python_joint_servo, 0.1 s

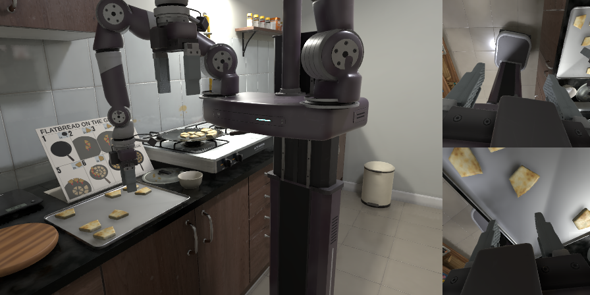R joints 26 57 5 121 4 -3 -18, 336 -327 113, -1 0 -100, -22 -98 0, 57. L joints -32 4 18 103 0 55 32, 351 5 425, 0 0 -100, 0 -100 0, 94. Torso joints 877. Base. Camera 709 532 464, -64 -72 -26, -74 67 -4
right.servo_j([0.460, 0.999, 0.087, 2.118, 0.078, -0.060, -0.317])
right.gripper.move(0.057)
left.servo_j([-0.563, 0.062, 0.309, 1.805, -0.002, 0.966, 0.564])
left.gripper.move(0.094)
torso.move(0.877)
base.move(0.000, 0.000, 0.000)

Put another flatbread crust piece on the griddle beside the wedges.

right.servo_j([0.347, 1.093, 0.064, 1.961, -0.041, 0.020, -0.243])
left.servo_j([-0.562, 0.061, 0.309, 1.805, -0.001, 0.967, 0.563])
